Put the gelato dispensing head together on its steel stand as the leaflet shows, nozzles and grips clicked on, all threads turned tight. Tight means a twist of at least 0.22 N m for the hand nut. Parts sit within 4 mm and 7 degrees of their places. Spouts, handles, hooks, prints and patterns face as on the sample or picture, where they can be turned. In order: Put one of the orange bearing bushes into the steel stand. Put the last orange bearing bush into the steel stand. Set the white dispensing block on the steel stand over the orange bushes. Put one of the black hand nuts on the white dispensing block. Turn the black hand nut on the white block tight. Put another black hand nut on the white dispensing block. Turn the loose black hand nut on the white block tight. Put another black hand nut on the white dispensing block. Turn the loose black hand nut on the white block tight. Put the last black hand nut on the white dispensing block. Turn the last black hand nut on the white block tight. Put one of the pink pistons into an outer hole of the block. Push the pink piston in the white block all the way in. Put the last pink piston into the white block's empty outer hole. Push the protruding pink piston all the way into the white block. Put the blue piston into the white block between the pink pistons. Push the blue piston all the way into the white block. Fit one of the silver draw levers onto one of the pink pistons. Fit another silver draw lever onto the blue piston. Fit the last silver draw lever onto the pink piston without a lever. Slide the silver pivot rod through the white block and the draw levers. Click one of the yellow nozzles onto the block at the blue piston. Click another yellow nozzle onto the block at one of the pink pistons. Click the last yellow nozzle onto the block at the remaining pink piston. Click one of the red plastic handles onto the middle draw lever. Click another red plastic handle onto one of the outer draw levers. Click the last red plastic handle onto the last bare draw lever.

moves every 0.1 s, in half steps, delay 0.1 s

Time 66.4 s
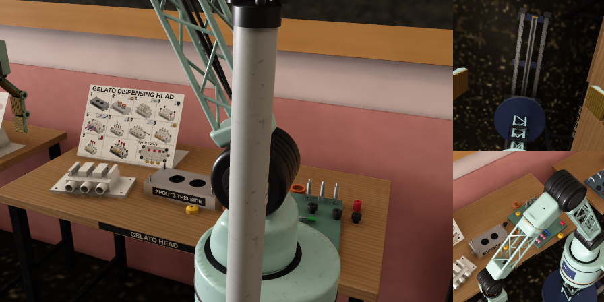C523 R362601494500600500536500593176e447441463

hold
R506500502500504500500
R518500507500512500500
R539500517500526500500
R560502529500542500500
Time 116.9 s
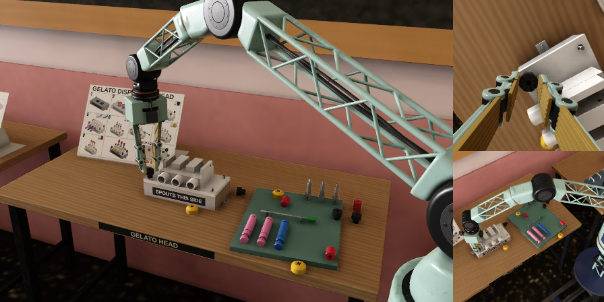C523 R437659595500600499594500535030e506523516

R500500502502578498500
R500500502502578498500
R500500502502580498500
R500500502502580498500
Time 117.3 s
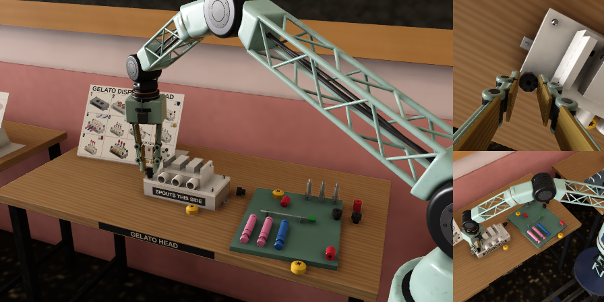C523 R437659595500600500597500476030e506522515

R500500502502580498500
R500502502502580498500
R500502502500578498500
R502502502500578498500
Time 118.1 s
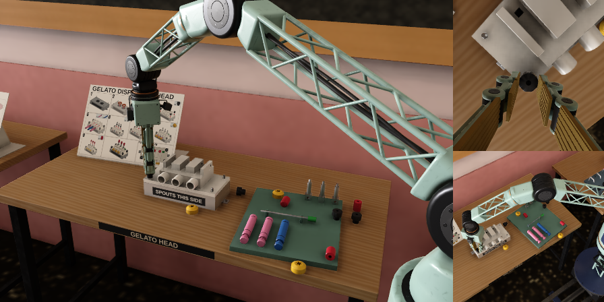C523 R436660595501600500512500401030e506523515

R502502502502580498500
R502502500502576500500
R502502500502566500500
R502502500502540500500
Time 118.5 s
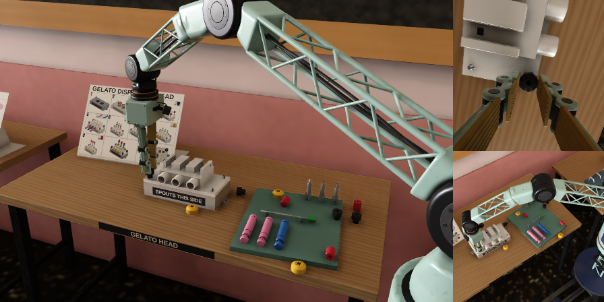C523 R436660595501600500457500410030e506523515

hold
hold
hold
R500500500500500500500
hold
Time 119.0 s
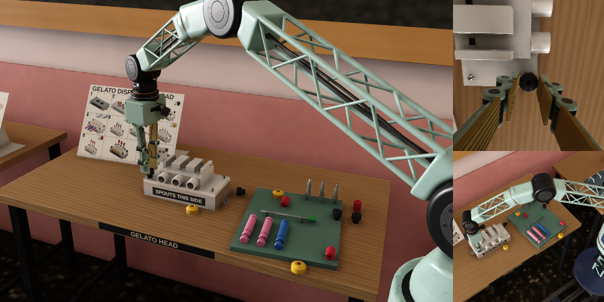C523 R436660595500600500452500412030e506523515

hold
hold
R500500500500496500510
R502502500500490500506
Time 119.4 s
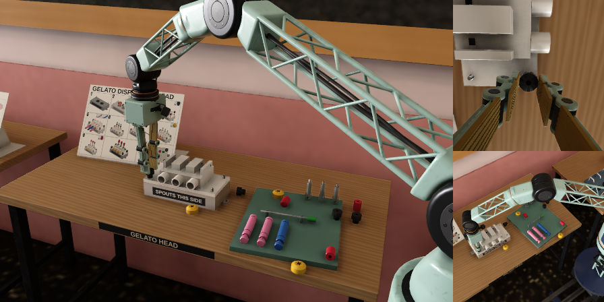C523 R436660595500600500452500412030e506523515

R502502500500468500500
R502502500500444500500
R500498500500428500500
R498498500500422500500
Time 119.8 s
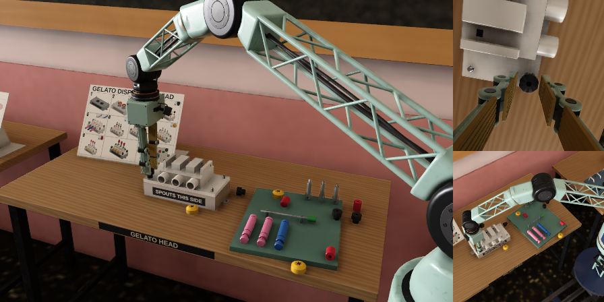C523 R437660595500600500480500402036e506523515

R498500500500420500500
R500500500500418500500
R500500500500418500500
R500500500500420500500
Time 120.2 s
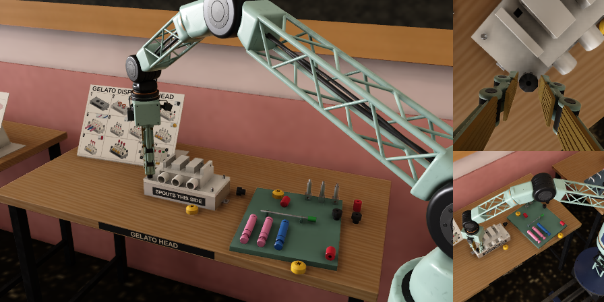C523 R437660595500600500540500409036e506523515

R500500500500420498500
R500500500500418498500
R500500500498418500500
R500500500498420500500
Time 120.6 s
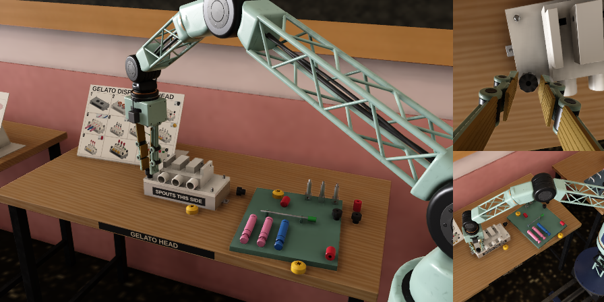C523 R437660595501600500586500449036e506523515

R500500502500420500500
R500500500500420500500
R500500500500418500500
R500500500500418500500
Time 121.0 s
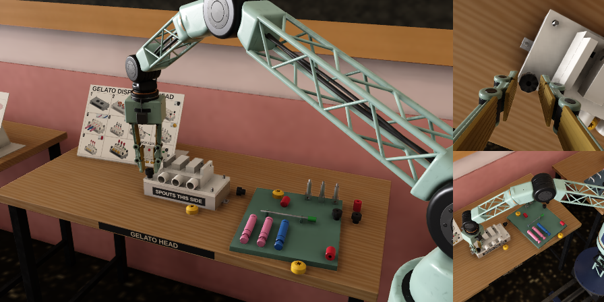C523 R437660595501600500600499507036e506523515

R500500500500420500500
R500500500498420500500
R500500500498420500500
R500500500500418500500
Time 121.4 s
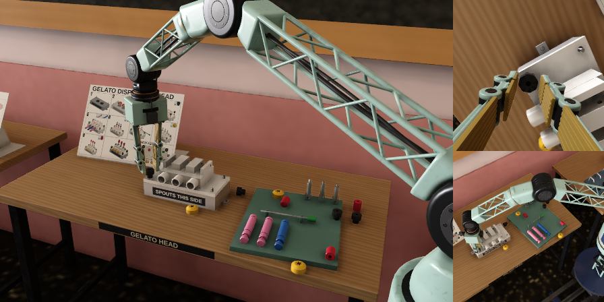C523 R437660595500600500577500564036e506523515

R500500500500418500500
R500500500500420500500
R500500500500420500500
R500500500500420500500
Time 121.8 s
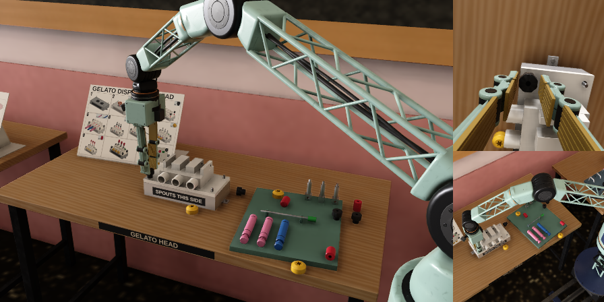C523 R437660595500600500526500597036e506523515

R500500500500420500500
R500500500500420498500
R500500500500418498500
R500500500500418500500
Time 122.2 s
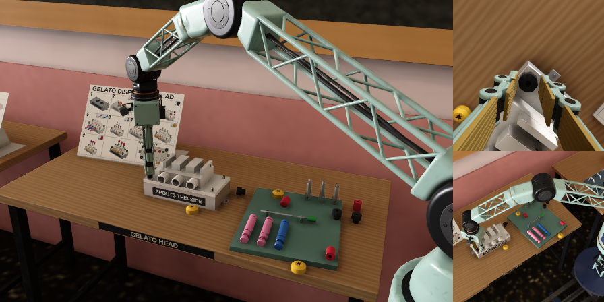C523 R437660595501600500466500594036e505523515

R500502500498420500500
R500500500498420500500
R500500500500418500500
R502500498500418500500
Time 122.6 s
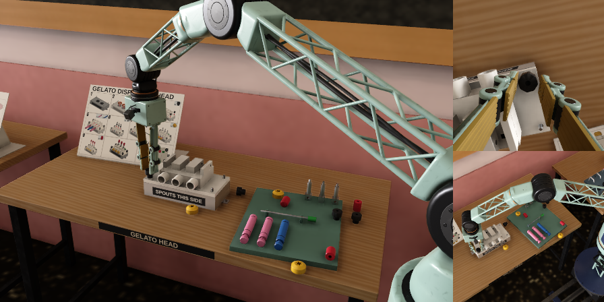C523 R436660596501600500418501557036e505523515

R500500500500420500500
R500500502500420500500
R500500500500420500500
R500498500500422500500
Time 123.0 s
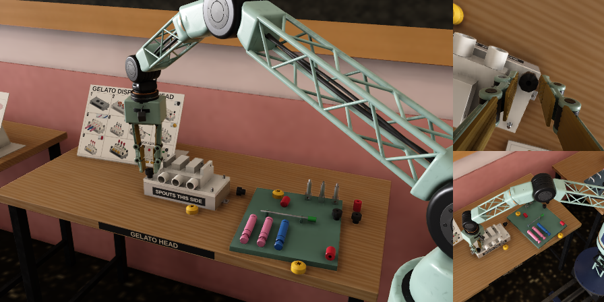C523 R437660595501600500400501499036e506523515

R500500500498426500500
R500500500498444500487
R500502500500476500500
R500502500500512500500
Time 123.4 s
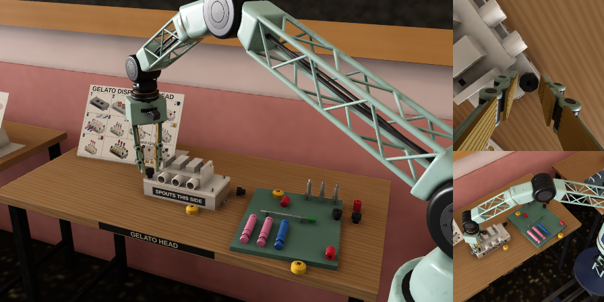C523 R437660595501600500412501453036e506523515

R500500500500544500500
R500500500500566500500
R500500500502578500500
R500500500502582500500
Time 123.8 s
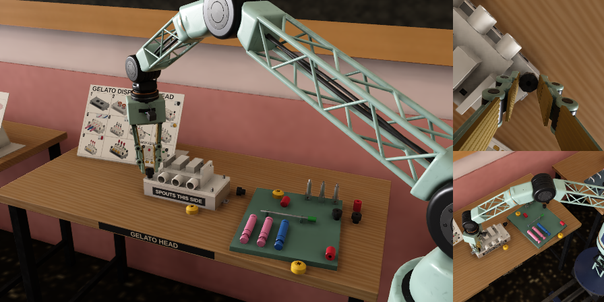C523 R437660595501600500401501487030e506523515

R500500500500582500490
R500500500500580500500
R502502500502580500500
R500502500502580500500
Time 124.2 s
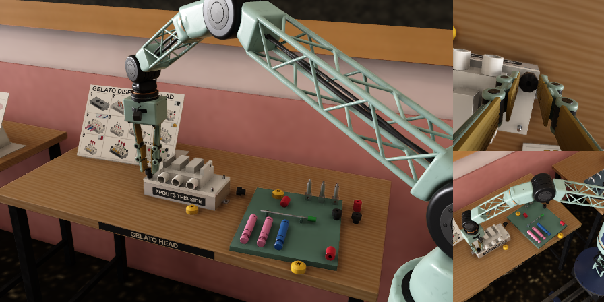C523 R437660595501600500412501547030e505523515

R500502500502582500500
R500502500502582500500
R502502500502580500500
R502502500502580500500
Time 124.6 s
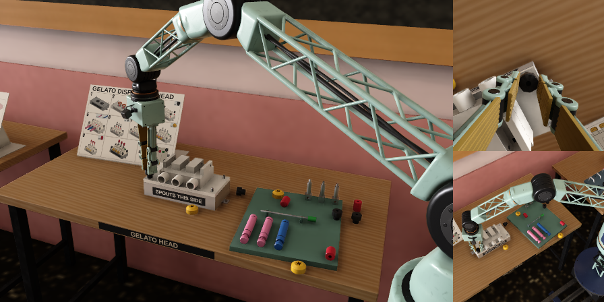C523 R437660595501600500456501590030e505524516

R500502500502582500500
R500502500502582500500
R500502500502580500500
R500502500502580500500
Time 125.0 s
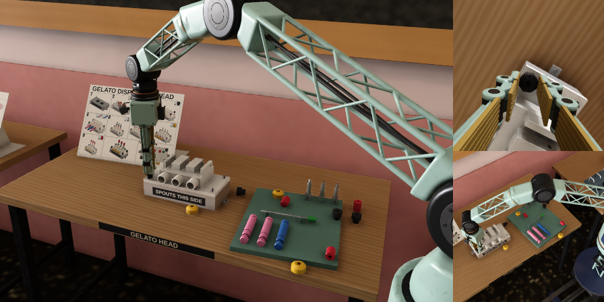C523 R437660595501600499516501599030e506524516

R500502500502582500500
R500502500502582498500
R500502500502580498500
R500502500504580498500
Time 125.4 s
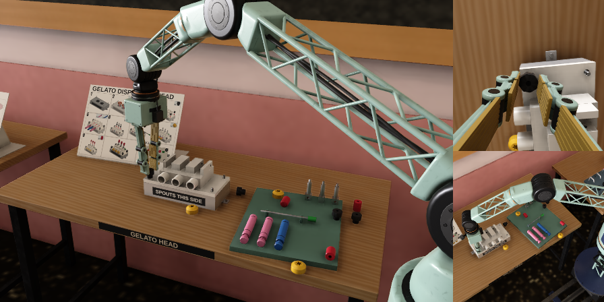C523 R437660595500600499570501571030e506524516

R500502500502580498500
R500502500502582498500
R500502500500582498500
R500502500500580498500
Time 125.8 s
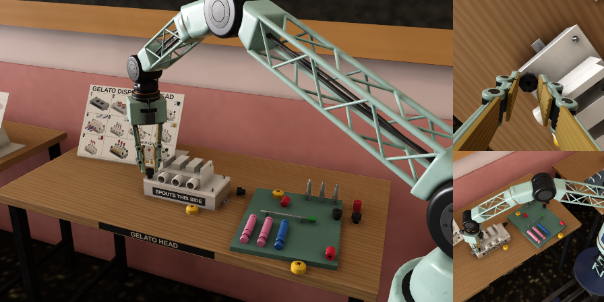C523 R437660595499600500598501518030e506523516

R500502500500580498500
R500502500500582498500
R500502500500582498500
R500502500500580498500
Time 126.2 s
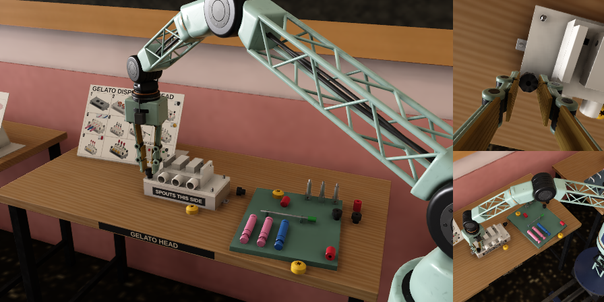C523 R437660595499600500591501458030e506522515

R500502500500580498500
R500502500500580498500
R500502500500582498500
R500502500500582500500
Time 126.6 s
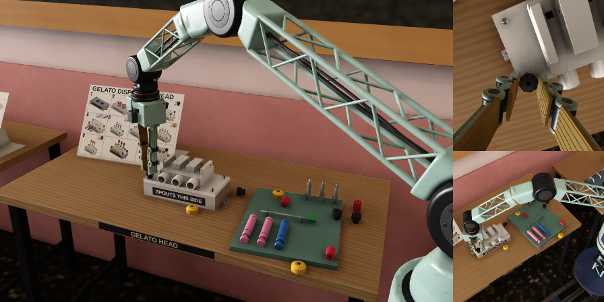C523 R437660595500600501550501413030e506523515

R500502500500580500500
R502502500500580500500
R502502500500580500500
R500502500500578500500
